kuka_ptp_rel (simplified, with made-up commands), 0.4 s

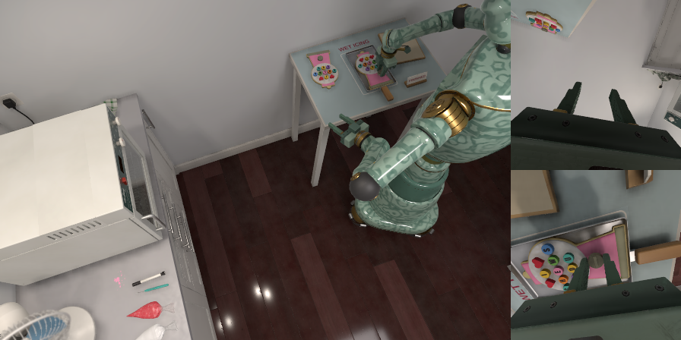R joints 51 33 -75 96 86 -102 32, 415 -153 45, 1 0 -100, -87 49 -1, 27. L joints 34 74 -96 132 97 79 -85, 365 279 171, 97 -13 -19, 13 99 0, 52. Torso joints 453. Base. Camera 0 1020 1428, 34 -26 -91, -73 -68 -8

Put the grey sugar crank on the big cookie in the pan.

R: PTP_REL {A1 0.09, A2 -2.26, A3 -0.69, A4 -1.41, A5 -0.54, A6 -0.34, A7 1.19}
R: GRIP(23.9)
L: PTP_REL {A1 0.03, A2 0.01, A3 0.00, A4 -0.06, A5 0.03, A6 -0.07, A7 0.10}
